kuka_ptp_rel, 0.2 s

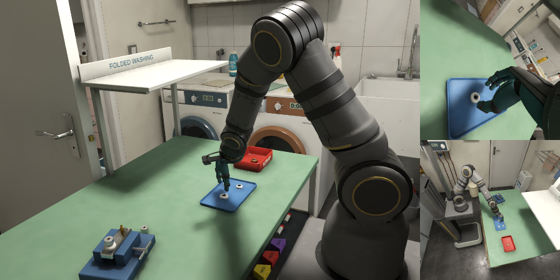R joints -14 26 -41 125 -24 2 54, 437 -203 51, 0 0 -100, 66 -75 0, 37, tips 12 15 104, 20 64 105, 5 64 106. Torso joints 581. Base. Camera 35 534 512, 48 -80 -36, -87 -49 -6

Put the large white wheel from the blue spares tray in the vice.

PTP_REL {A1 0.07, A2 0.60, A3 0.13, A4 0.06, A5 0.10, A6 -0.68, A7 0.07}
GRIP(37.0)
